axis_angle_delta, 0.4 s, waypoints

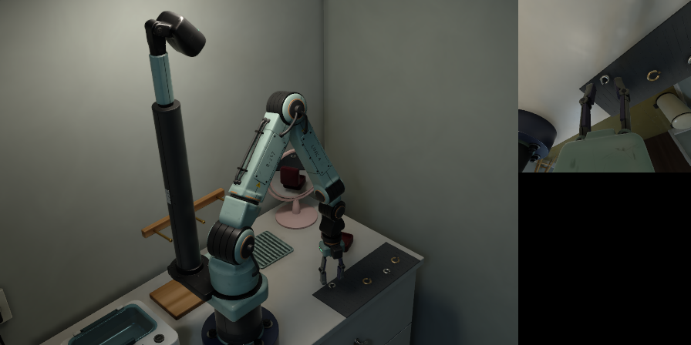R 275 -21 38, 0 0 -100, 91 -42 0, 32. Camera -626 -826 1098, 55 64 -53, 73 -68 -6

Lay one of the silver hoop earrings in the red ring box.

position: 0.0 0.0 -1.7
